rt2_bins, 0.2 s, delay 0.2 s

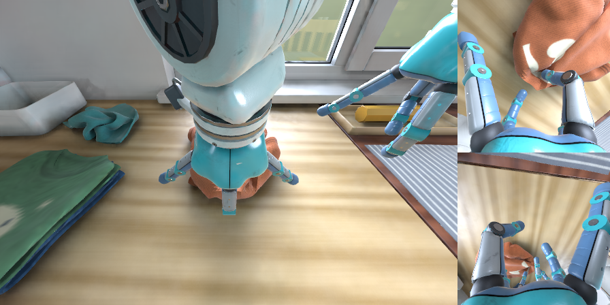R 336 -218 127, 0 0 -100, -78 62 1, 44, tips 0 -29 123, 96 0 108, 0 28 123, -92 0 112. L 315 0 59, 25 1 -97, 97 0 25, 38, tips 0 26 123, 94 0 110, 0 -26 123, -93 0 111. Base. Head 0 42. Camera 161 0 257, 74 0 -67, 0 -100 0

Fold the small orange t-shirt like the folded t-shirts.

0 142 133 128 128 128 145 172 128 128 128 128 128 128 128 127 128 127 128 128 138 138 144 128 135 128 175 128 129 128 128 128 128 128 128 128 128 128 128 128 128 128 128 128
